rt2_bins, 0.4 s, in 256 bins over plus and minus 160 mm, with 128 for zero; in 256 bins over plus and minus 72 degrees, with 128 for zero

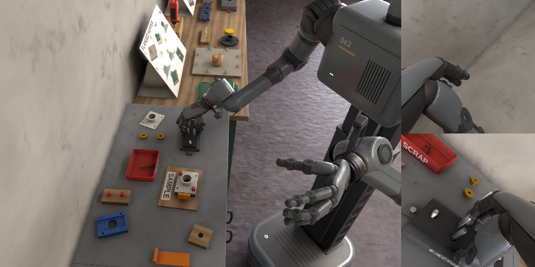R 426 -397 934, 0 -1 -100, 81 -58 0, 44, tips 17 16 124, 26 76 125, 6 76 125, -13 42 57. L 553 189 1357, 83 -55 -7, -55 -82 -13, 96, tips 17 13 122, 29 -106 123, 6 -107 125, -18 -107 121. Base. Camera 902 435 1890, -37 -59 -71, -86 52 1

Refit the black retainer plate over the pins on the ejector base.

0 127 128 127 128 128 128 136 125 103 134 129 142 130 128 141 131 128 128 128 128 128 128 128 128 128 0 128 128 128 128 128 128 128 128 128 128 128 128 128 128 128
